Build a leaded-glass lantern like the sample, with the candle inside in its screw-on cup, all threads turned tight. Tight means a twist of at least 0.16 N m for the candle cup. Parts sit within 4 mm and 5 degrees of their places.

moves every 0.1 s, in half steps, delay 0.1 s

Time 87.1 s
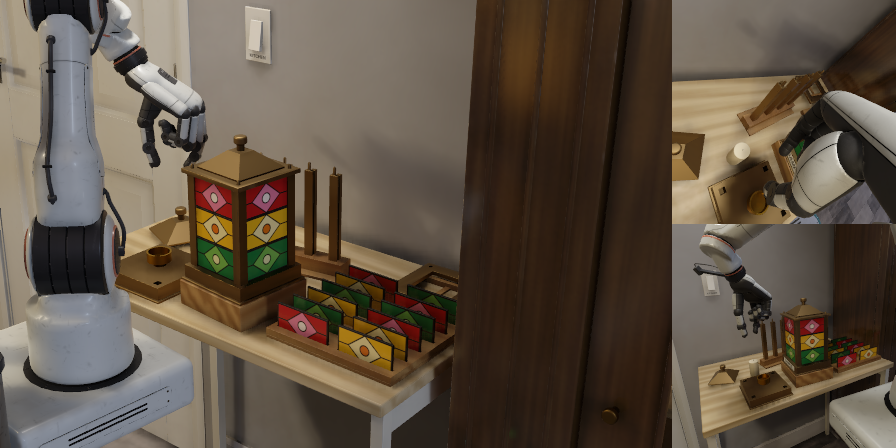C523 R426661709492600498599509508022t521536677i522597678m509561606r486557594l470555585e408569602

R551464515504458496500t500502499i500496499m500500499r500500499l501500499
R559472513504458496500t501511498i502488498m500500496r500500496l501501497
R567480510504458496500t500501500i500498500m499501500r499500500l501500500
R573486508504460496500t500506499i500494499m500500499r500500499l500500499
R576492504506462496500t500496501i499506501m500500503r500500502l500500502
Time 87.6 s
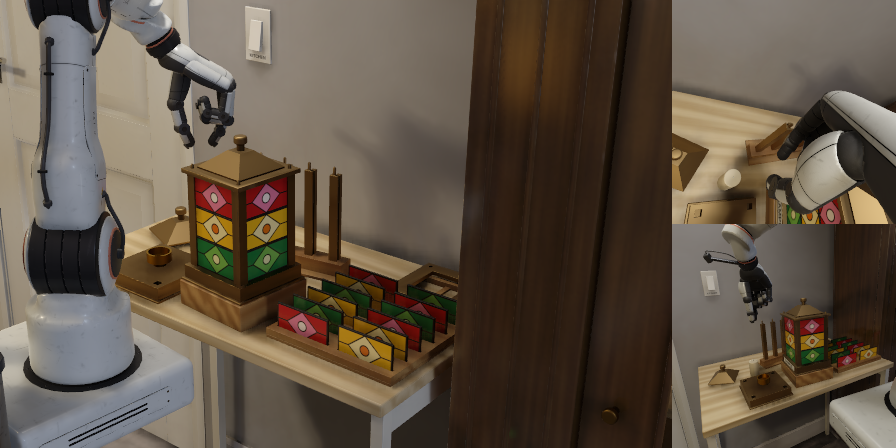C523 R441654714496600496588505547013t522542676i522590677m509562604r486557592l470556583e412567594

R578496501506464498500l500500501
R576500502506466498500
R574502502506466498500
R570500500504468498500
R564498500504472498500
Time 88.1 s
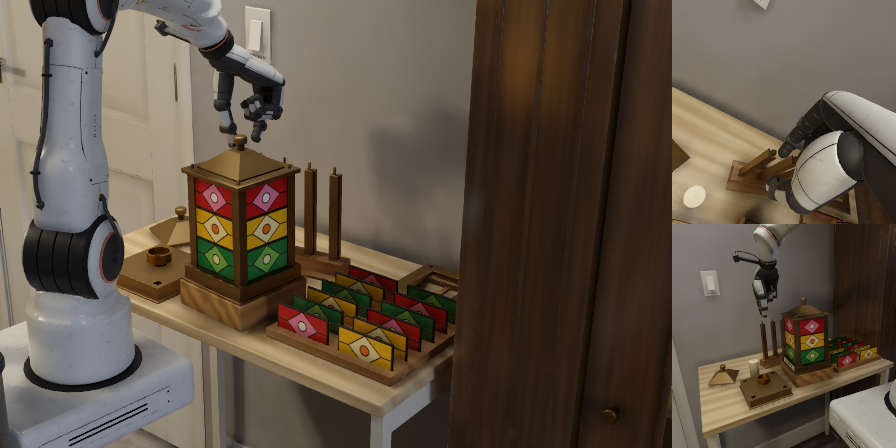C523 R462653715499600497567503574017t522539676i522594678m509562606r486557594l470556584e415566592

R556498501506476498500
R548500499506480500500
R538500498504484500500
R530498498502488500500
R520502499502492500500
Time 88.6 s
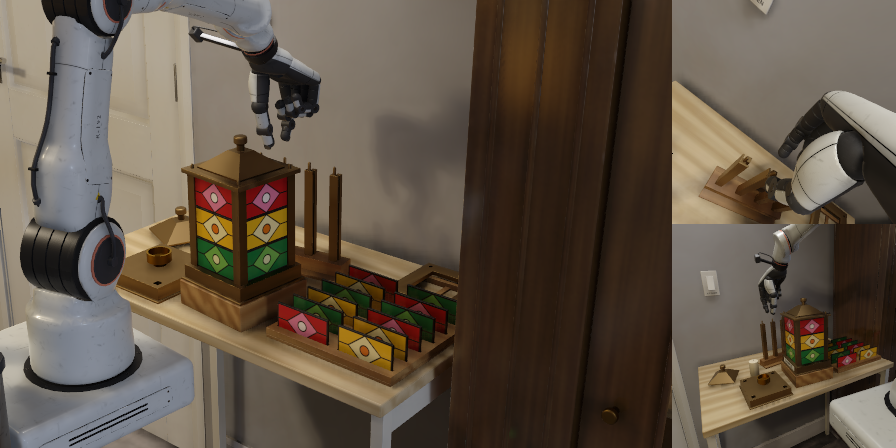C523 R475653716500600500550500587017t522539676i522594678m509562606r486557594l470556584e419567594

R510512497
R504514496
R502510496
R500506498
hold
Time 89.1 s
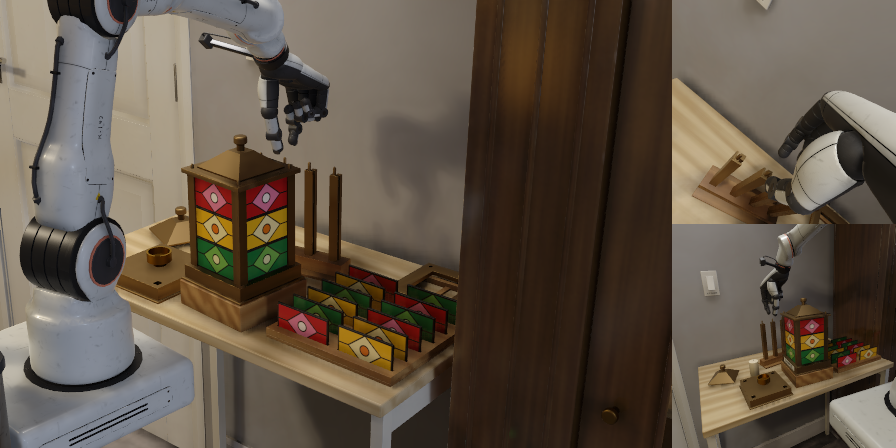C523 R477656716500600500548500588017t522539676i522594678m509562606r486557594l470556584e420567595

hold
hold
hold
R500510496
R500524496
R498536498
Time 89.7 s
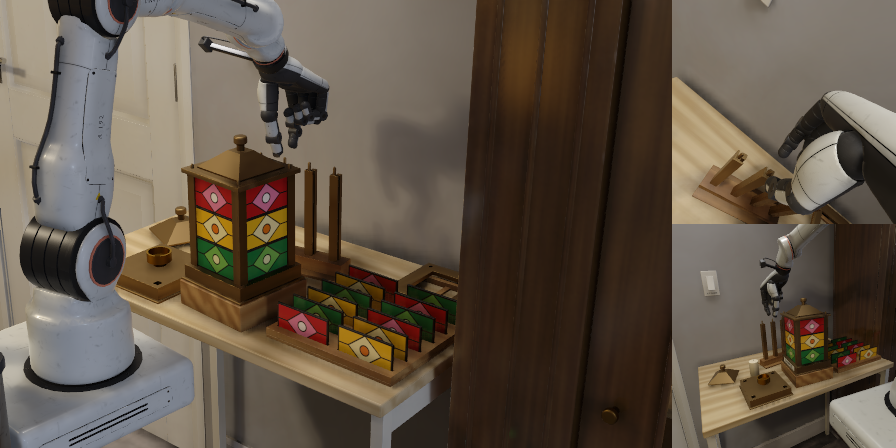C523 R477659716500600500548500588017t522539676i522594678m509562606r486557594l470556584e420568595

R498542498502500498500
R500546496
R500546496
R500536498
R500526498
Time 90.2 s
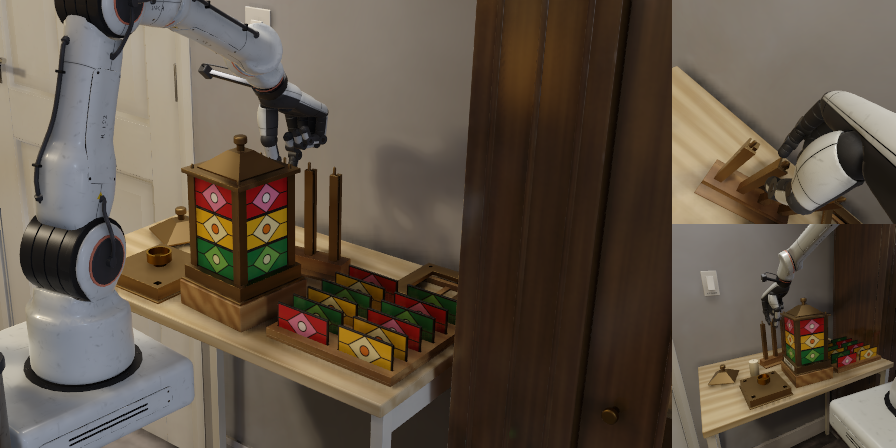C523 R477671716501600501548499588017t522539676i522594678m509562606r486557594l470556584e421568598

R500512496
R500504496
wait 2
Rt500506500i500495500
Rt500511500i501490500
Rt500512500i501489500
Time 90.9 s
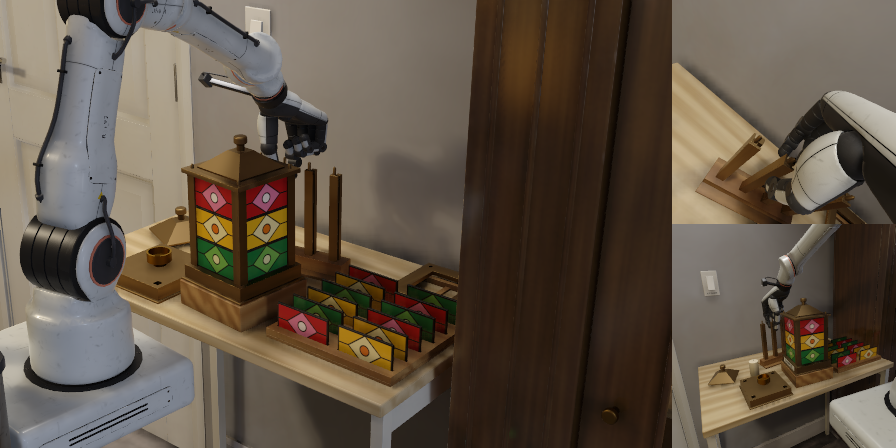C523 R477673716501600501548499588016t522540676i522593678m509561606r486557594l470556584e422569599

Rt500502499i500498499m500500499
Rt500506498i500494498m500500497r500500498l500500498
Rt501511496i502488496m500499495r500500496l501500496
Rt501515496i502486496r500500496l501501496
Rm500500495r500500496l501501496
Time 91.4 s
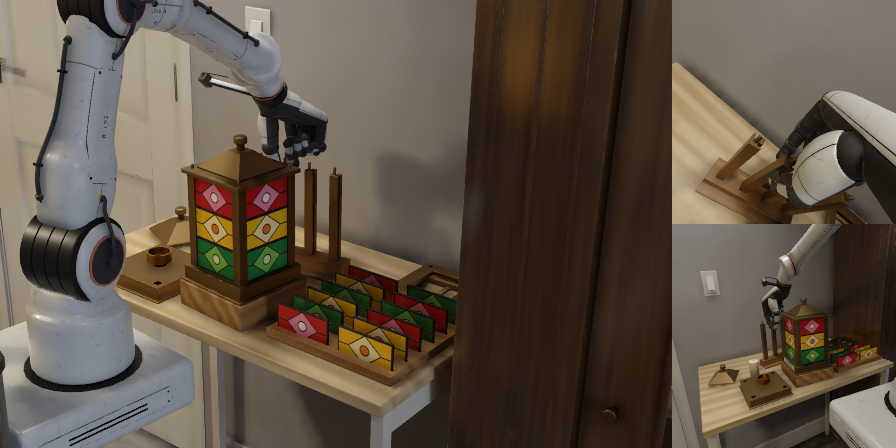C523 R477673716501600501548499588002t522549676i523583677m509561602r486557591l470556582e422569599

R500488498m500500495r500500496l501501496
R500470498i502487496r500500496
R500452498500500500500m500500496r500501496l500501497
R500442498m500500496r500501496l500501497
R500430498
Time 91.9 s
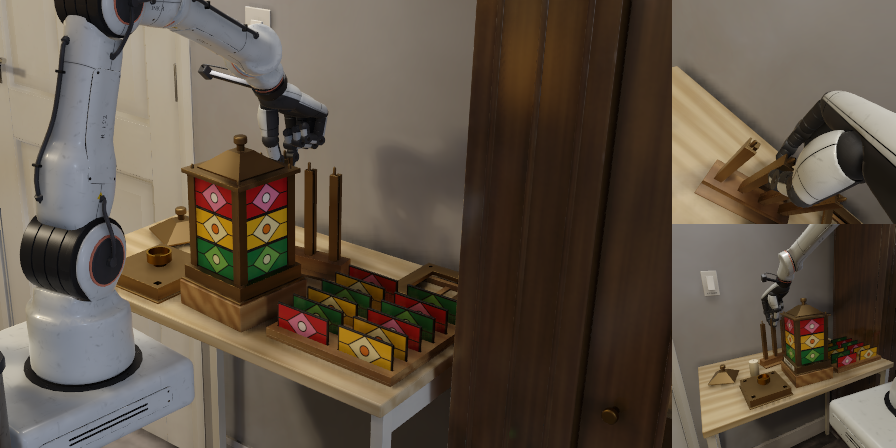C523 R477666716501600501548499588002t522550676i523583677m510561596r486558585l470557576e420568596

R500418498m500500496r499501496l500501497
R500400498
R500378498m500501497r499502498l500501498
R500366498
R502362498m500502498r500502499
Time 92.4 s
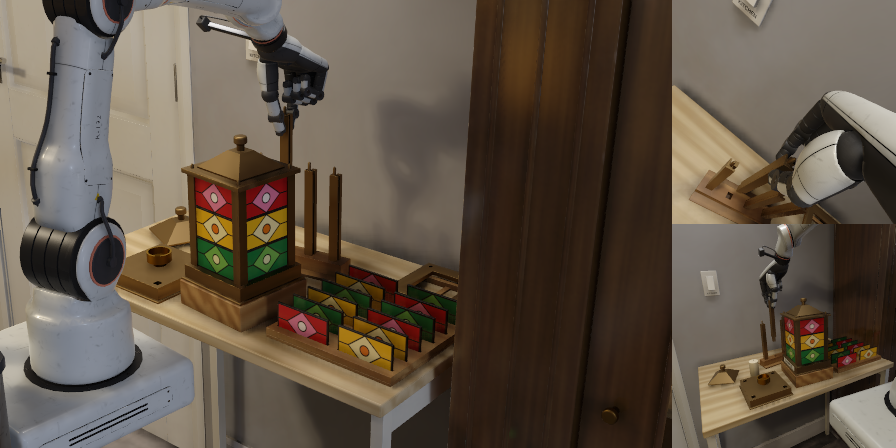C523 R477640717501600501548498588002t522550676i523583677m510562591r486559580l469559573e418567592

R498374496498502502500
R492396494
R477430491
R457472484500502500500
R431510478
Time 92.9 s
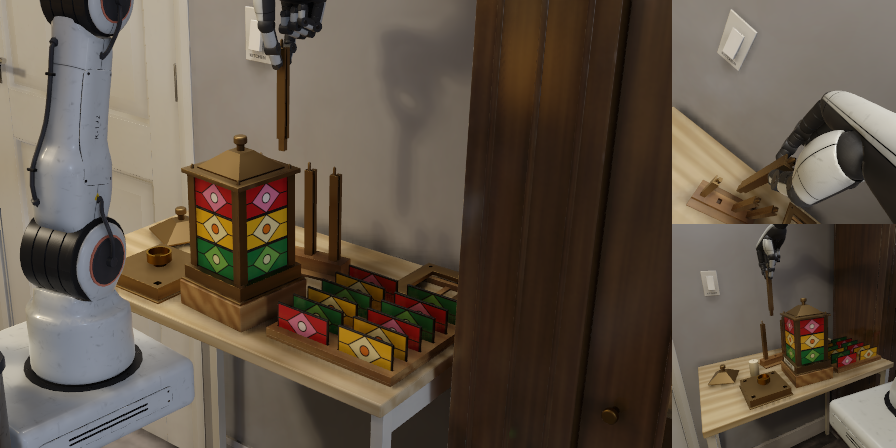C523 R473614716500600501549499587003t522550676i523583677m510564589r486561580l469559572e416566590

R410540471500504500500
R396558466500506500500
R390564464500506500500
R388564465500504500500
R388566465500504500500
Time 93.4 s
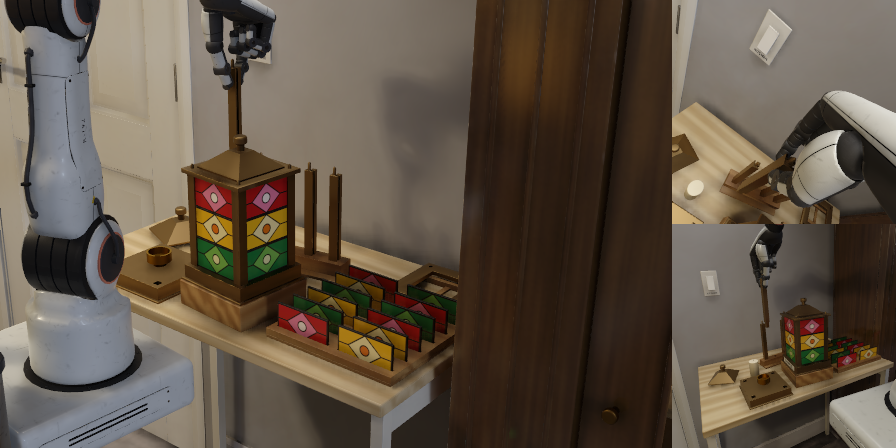C523 R447627707501600502554498584003t522550676i523583677m510564589r486561580l469559572e409565573

R390564464498506500500
R388566465498506502500
R386566465500504502500
R388566465500504502500
R396562466498506502500
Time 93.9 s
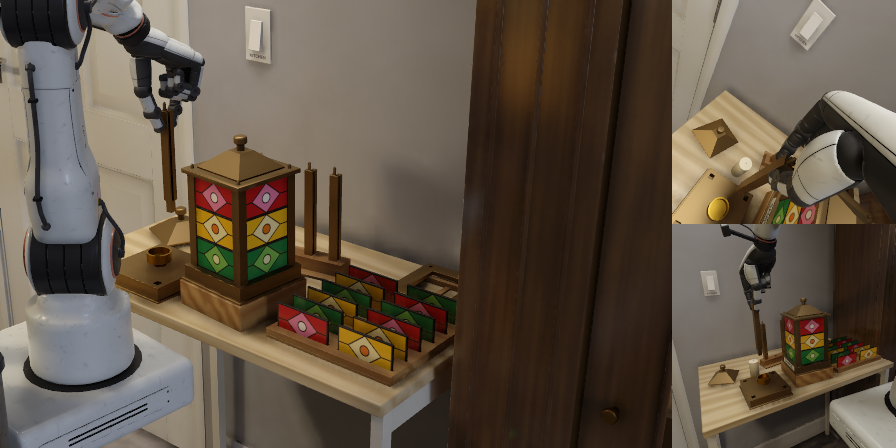C523 R417645698504600503558496582003t522550676i523583677m510564589r486561580l469559572e412566564

R408554471
R430546476498504504500
R457538484
R478532493
R492528500
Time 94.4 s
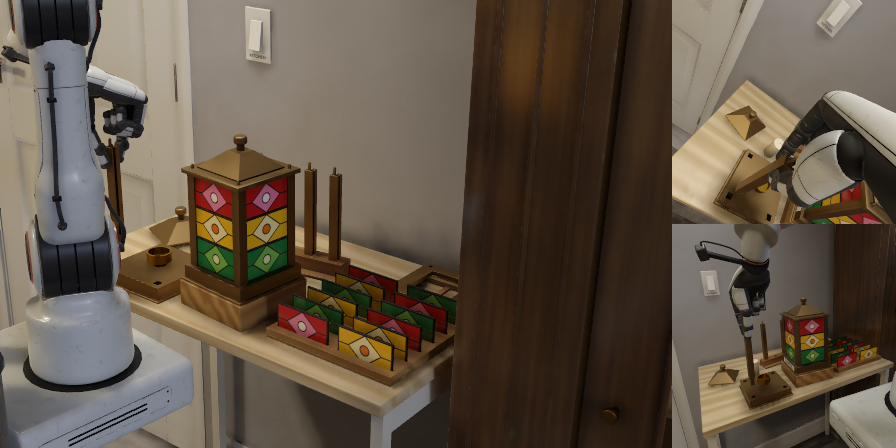C523 R397659692504600503561496579003t522550676i523583677m510564589r486561580l469559572e413565568

R498524500
R504522498
R504516496
R504506498
hold
